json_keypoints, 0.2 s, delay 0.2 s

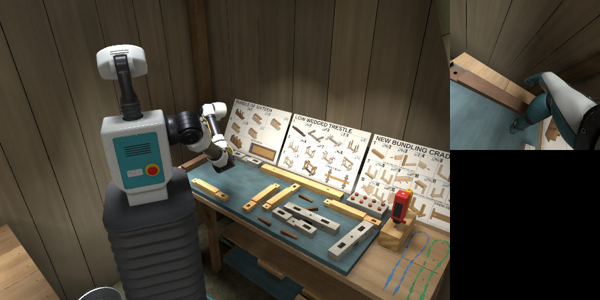R 532 -328 158, -1 -1 -100, 87 49 -1, 96, tips 15 -12 123, 24 105 124, 6 106 125, -10 40 66, -21 39 60. Base. Camera -1101 -81 960, 86 -18 -47, -24 -97 -7
{"arm": {"points": [534.0, -327.7, 277.5, 481.9, -356.9, 158.4, 582.9, -299.9, 156.7], "thumb": [15.0, -12.3, 123.0], "index": [24.1, 105.4, 124.4], "middle": [6.2, 106.3, 125.3], "ring": [-10.0, 39.9, 66.4], "little": [-21.1, 39.1, 59.8]}, "base": [0.0, 0.0, 0.000]}

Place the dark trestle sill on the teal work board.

{"arm": {"points": [536.9, -286.8, 259.5, 487.1, -316.5, 139.5, 586.3, -256.4, 139.5], "thumb": [14.9, -12.0, 123.1], "index": [23.6, 105.5, 124.3], "middle": [5.4, 106.3, 125.3], "ring": [-10.1, 39.9, 66.5], "little": [-21.6, 39.1, 59.8]}}
